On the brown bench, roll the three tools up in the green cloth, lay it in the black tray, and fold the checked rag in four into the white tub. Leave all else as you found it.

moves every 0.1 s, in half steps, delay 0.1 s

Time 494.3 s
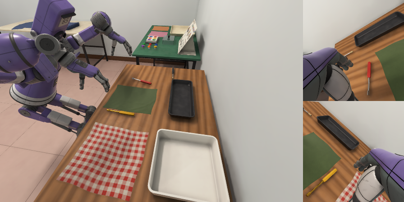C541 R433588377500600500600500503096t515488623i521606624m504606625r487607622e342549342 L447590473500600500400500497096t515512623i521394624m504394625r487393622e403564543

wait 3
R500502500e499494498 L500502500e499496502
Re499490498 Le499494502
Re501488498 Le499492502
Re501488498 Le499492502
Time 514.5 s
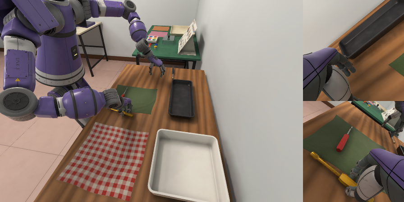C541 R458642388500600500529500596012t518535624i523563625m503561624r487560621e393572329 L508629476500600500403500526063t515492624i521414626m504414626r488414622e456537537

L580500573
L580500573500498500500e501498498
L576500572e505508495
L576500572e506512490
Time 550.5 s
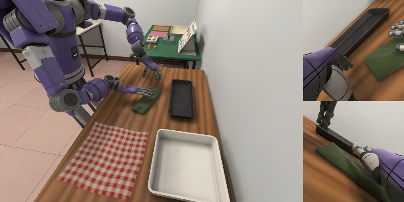C541 R478646424546589498588455483030t557603575i527643596m504653602r482645597e403596362 L497629462500600500409500542096t515512623i521396625m504394625r487393622e454547537

R465502508t499500500
R485502504t501500500
hold
hold
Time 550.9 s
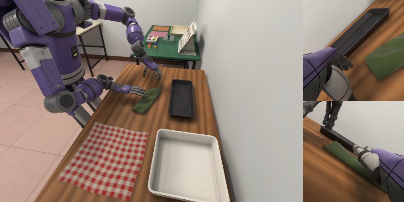C541 R467646426546589498587455483029t555604574i527643596m504653602r482645597e398598362 L497629462500600500409500542096t515512623i521396625m504394625r487393622e454547537

R500500500
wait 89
R496504493500504500500 L508500498
R491510484500510500500 L513500496500502500500
R489522474500514500500 L517500495
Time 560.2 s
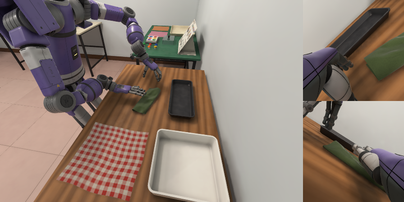C541 R467646426546589498587455482030t556604574i527643596m504653602r482645597e398598362 L497629462500600500409500542096t515512623i521396625m504394625r487393622e454547537

R492532469500516500500 L519500495499504498500
R502538477 L521500494
R517538487500504500500 L519500493500502500500
R536524488e522498506 L521500492500504500500
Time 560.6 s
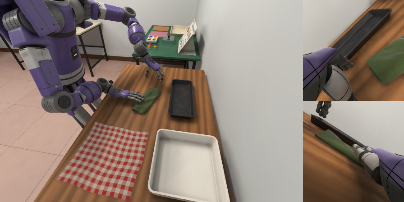C541 R465653420545589494585455474030t556604574i527643596m504653602r482645597e395599363 L502629461500600500410500544096t515512623i521396625m504394625r487393622e456547535

R552510484m500499501e533492499 L519500495
R563506481m501497503e535490499 L521500494500502500500
R571504478i500499501r501496505e537490500 L521500494500504500500
R572502476i500498503r501496505e537488500 L519500495
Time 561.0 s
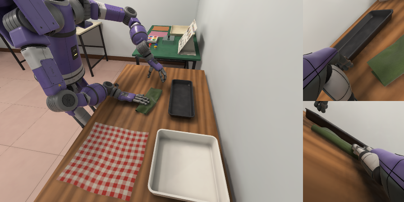C541 R474655417546588493584454473031t556604574i527645595m504654601r482648594e400598364 L505629460500600500411500546096t515512623i521396625m504394625r487393622e458546533

R566500478e535488501 L519500495500502500500
R553494483i500500501m500501500 L519498495500502500500
R536484488r500501499 L515500496500502500500
R518464491t500499501 L510498497
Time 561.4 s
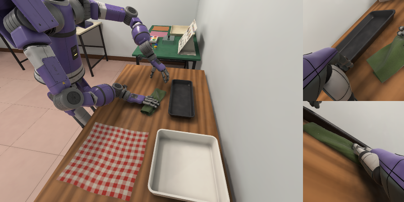C541 R490655412545589493585455473029t556604574i527643597m505653602r483643599e408595364 L510629458500600500412500548096t515512623i521396625m504394625r487393622e459545530

R506446490499498504500m500501499
R501444473501494510500i500500499m500502498
R497450453503490518500e506456430
R497456435503486526500i500500499
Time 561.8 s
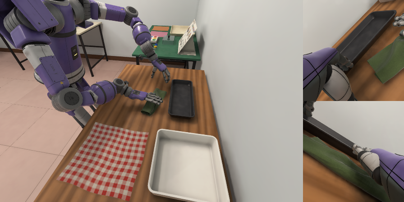C541 R492647410543590494587457474030t555604575i527643597m505654602r483645598e409592357 L511628458500600500413500549096t515512623i521396625m504394625r487393622e460545530

R496458424502484531500
R495458422503482532500
R496460426501482533500
R497464430500484531500e507426444
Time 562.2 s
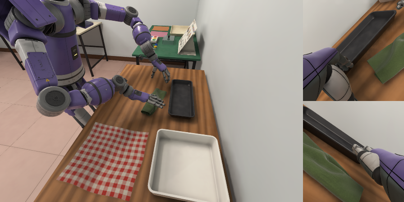C541 R491636393522598499597479485030t556603575i527643597m505654601r483645598e409578340 L511628458500600500413500549096t515512623i521396625m504394625r487393622e460545530

R498470438499486527500e505434457 Le503494497
R496476455499490519500e503454472 L500500500
R498484471499494513500
R498496486
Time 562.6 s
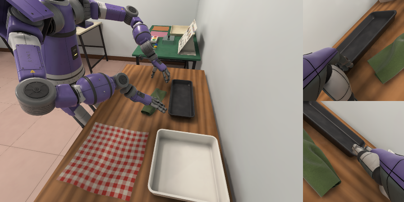C541 R490629380503600500600497496030t556603575i527643596m505654601r483645598e410564330 L512628458500600500413500549096t515512623i521396625m504394625r487393622e460544530

hold
hold
hold
hold
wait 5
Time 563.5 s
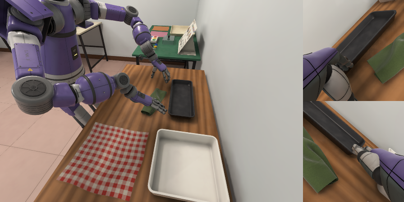C541 R489629378500600500600500497030t556603575i527643596m505654601r483645598e410563329 L511628458500600500413500549096t515512623i521396625m504394625r487393622e460545530

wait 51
Rm500500499
Rt507496502i500497504m499500500
Rt521473517i498487514m499489510r500496504
Rt518444535i496478520m499474517r502485513
Rt489418545i495471521m500464519r503479517
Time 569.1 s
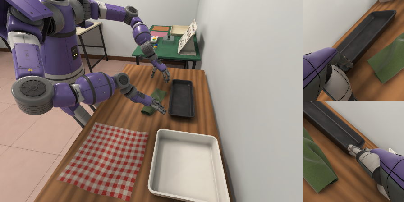C541 R489629378500600500600500497033t564598578i526640601m504651605r483644599e410563329 L511628458500600500413500549096t515512623i521396625m504394625r487393622e460545530

Rt443408534i497479513m500467512r504468518
Rt447437517i498483508r503476512
Rt461465501m500489501r502484506
Rt485486497
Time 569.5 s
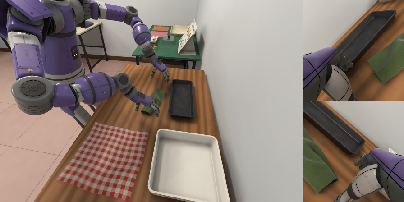C541 R489629378500600500600500497096t526497625i521609623m504611625r487610621e410563329 L511628458500600500413500549096t515512623i521396625m504394625r487393622e460545530

Rm500497500
Rt496497499
hold
hold
hold
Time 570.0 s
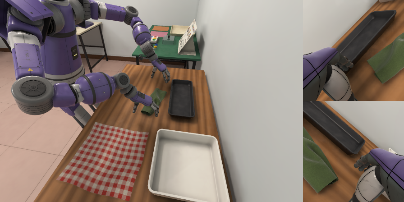C541 R489629378500600500600500497096t515488623i521606624m504607625r487607621e410563329 L511628458500600500413500549096t515512623i521396625m504394625r487393622e460545530

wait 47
R502500506500504500500 L500502494
R501502512500508500500 L500504485500496500500
R501508520500514500500 L499508473500492500500
R504510528500522500500 L498510461500490500500
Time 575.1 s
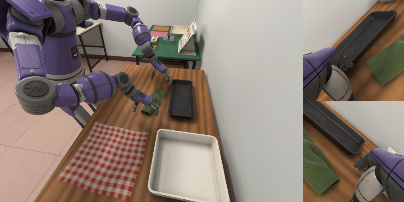C541 R489629380500600500600500493096t515488623i521606624m504607625r487607621e411564330 L511629456500600500412500547096t515512623i521396625m504394625r487393622e461545528

R506512536500528500500 L497512453500488500500
R506512536500530500500 L497514451500486500500
R506512536500528500500 L497512453500486500500e514520455
R503516534500526500500 L499514457500488500500e513518455
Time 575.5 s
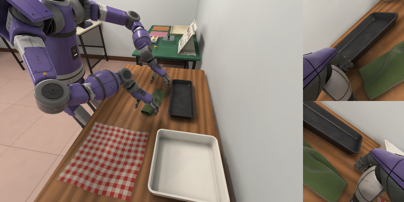C541 R490632388500600500596500472096t515488623i521606624m504607625r487607621e416570337 L511632446500600500408500538096t515512623i521396625m504394625r487393622e464551521

R502530522500518500500 L500528469500492500500e506522463
R502542514500510500500 L499544482500494500500e500530471
R500540506 L498540492e497526482
R499528502 L499526498499500498500e495516491
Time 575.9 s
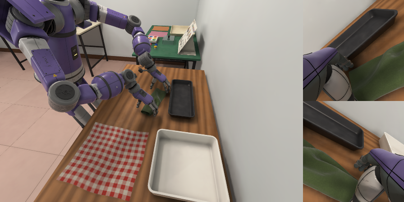C541 R491639392499600500592501461096t515488623i521606624m504607625r487607621e419577345 L511639440499600500405499533096t515512623i521396625m504394625r487393622e465556512

R500514500 L500514500
R500506500500500500500
hold
hold
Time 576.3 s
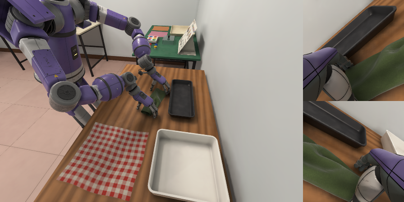C541 R491642392500600500592500461096t515488623i521606624m504607625r487607621e419578346 L511642440500600500406500533096t515512623i521396625m504394625r487393622e465558511

hold
hold
hold
Rm500499500
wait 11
Rt503515502i500492502r500490501
Rt504525503i501483504r499483503
Rt504538503i502483503r497483503
Rt503534500i502483502m500490500r497483501
Rt500499499i502482501m500483501r498483500
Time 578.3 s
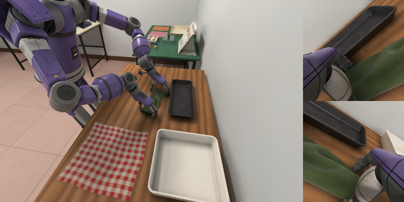C541 R491641392500600500592500461075t518509626i522592627m504606625r486592624e419578346 L511641440500600500406500533096t515512623i521396625m504394625r487393622e465558511

Rt498476498i500483500m499484501r500483499
Rt498479498i499487499m499487502r502484498
Rt501505498i497506498m499488501r502485497
Rt503531499i498508499m500488501r502487497
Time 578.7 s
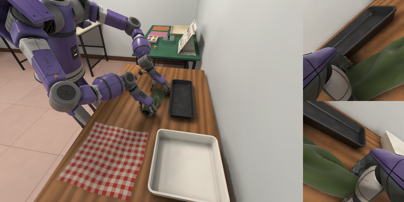C541 R491641392500600500592500461065t517502626i523575628m503588626r485572623e419578346 L511642440500600500406500533096t515512623i521396625m504394625r487393622e465558511

Rt503529500i499503499m501494499r502488498
Rt502523499i500487499m501487499r502489498
Rt502516498i501489500m500488499r501491498
Rt501514497i501490500
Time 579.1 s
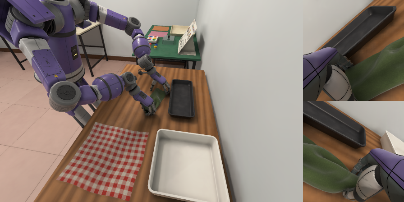C541 R491641392500600500592500461031t521532625i521577626m504578626r488556620e419578346 L511642440500600500406500533096t515512623i521396625m504394625r487393622e465558511

Rt500508498i501491500
Rt500503499i501492500m500498500
Rt500499500i501492500
Ri500490499 Lt503484501i501498499m500513500r500507501
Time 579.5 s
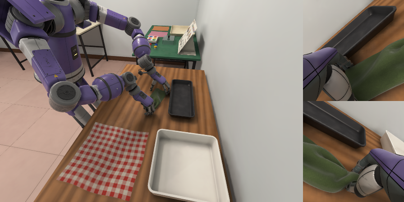C541 R491641392500600500592500461010t521543623i523568627m503568626r488550619e419578346 L511641440500600500406500533096t515512623i521396625m504394625r487393622e465558511

Lt504475503i501508502m500517501r500517503
Lt505462503i502517504m500507501r498517503
Ri499495499 Lt503470501i503517504m500503500r496518502
Ri499494499 Lt502480499i501517502m500515499r498517500
